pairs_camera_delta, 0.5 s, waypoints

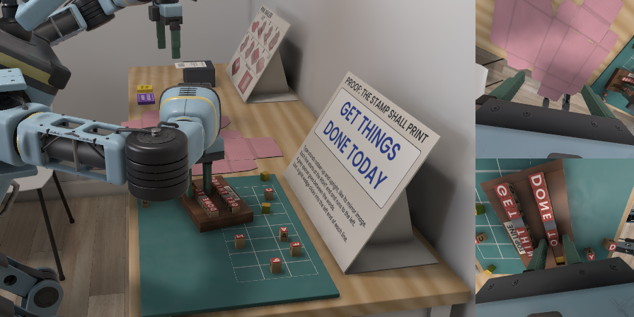R -88 68 1227, 0 91 42, -92 17 -35, 30. L -184 -291 1477, -1 91 41, 42 38 -83, 110. Base. Camera 620, 1 -91 -41

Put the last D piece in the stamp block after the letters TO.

R: position x=-14 y=-20 z=-10 rotation rx=+0.1 ry=-7.6 rz=-3.5 | base forward=+0 left=+0 turn_left=+0.0
